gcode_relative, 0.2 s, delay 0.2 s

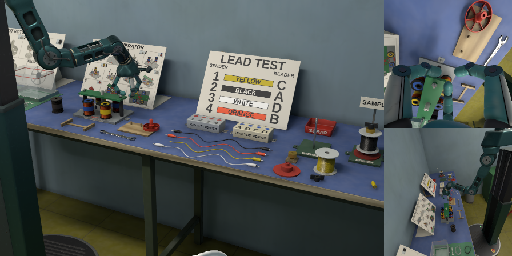R 421 -263 120, 0 0 -100, -95 30 0, 29, tips 0 -23 136, 20 11 137, -20 11 136. Base. Camera -1323 -1158 791, 87 30 -39, 33 -94 0

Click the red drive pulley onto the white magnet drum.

G91 G1 X-16.9 Y-37.0 Z-8.8 A0.0 B-0.1 C-2.8 S29.5
